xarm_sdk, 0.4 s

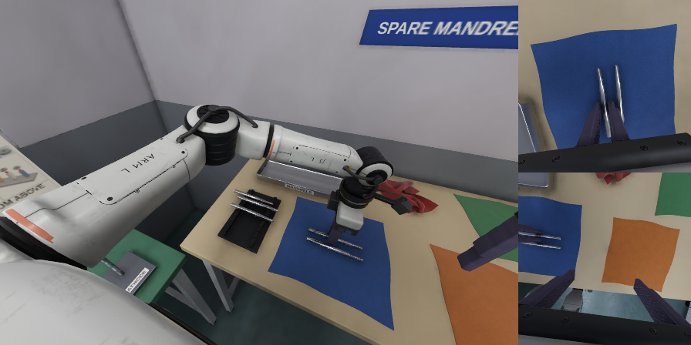R 411 -299 1030, 0 0 -100, 0 -100 0, 128. L 478 -46 866, 0 0 -100, -100 -2 0, 16. Base. Head 25 40. Camera 147 36 1331, 69 32 -64, 42 -91 0
right.set_servo_cartesian([410.7, -299.0, 1029.8, -180.0, 0.0, 0.0])
right.set_gripper_position(850)
left.set_servo_cartesian([478.3, -45.5, 865.6, -179.9, 0.1, -89.0])
left.set_gripper_position(105)
base.move(0.0, 0.0, 0.0)
head.move(25.0, 40.0)

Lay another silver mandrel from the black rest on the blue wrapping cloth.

left.set_servo_cartesian([478.3, -42.1, 883.8, -179.9, 0.1, -88.5])
base.move(-0.1, 0.0, 0.0)
